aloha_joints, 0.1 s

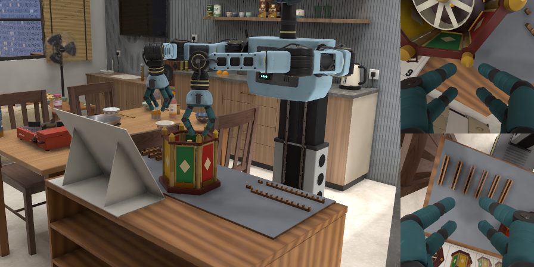R joints 87 74 -84 109 93 -103 -74, 405 -354 238, -16 -6 -99, -34 94 0, 29, tips 18 -23 131, 19 22 131, -19 23 131, -19 -23 131. L joints 94 4 -94 61 89 -89 5, 562 9 231, 9 8 -99, -63 77 0, 26, tips 19 21 131, 19 -21 131, -19 -21 131, -19 21 131. Torso joints 790. Base. Camera 1582 962 590, -71 -66 -25, -68 73 2
[1.646, 0.077, -1.648, 1.056, 1.551, -1.554, 0.094, 0.23, 0.019, 0.021, 0.131, 0.019, -0.021, 0.131, -0.019, -0.021, 0.131, -0.019, 0.021, 0.131, 1.527, 1.291, -1.462, 1.906, 1.626, -1.801, -1.294, 0.26, 0.018, -0.023, 0.131, 0.019, 0.022, 0.131, -0.019, 0.023, 0.131, -0.019, -0.023, 0.131, 0.790, 0.000, 0.000, 0.000]

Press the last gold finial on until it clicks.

[1.620, 0.083, -1.595, 0.974, 1.618, -1.571, 0.007, 0.23, 0.019, 0.021, 0.131, 0.019, -0.021, 0.131, -0.019, -0.021, 0.131, -0.019, 0.020, 0.131, 1.527, 1.292, -1.462, 1.906, 1.626, -1.801, -1.295, 0.26, 0.018, -0.023, 0.131, 0.019, 0.022, 0.131, -0.019, 0.023, 0.131, -0.019, -0.023, 0.131, 0.790, 0.000, 0.000, 0.000]
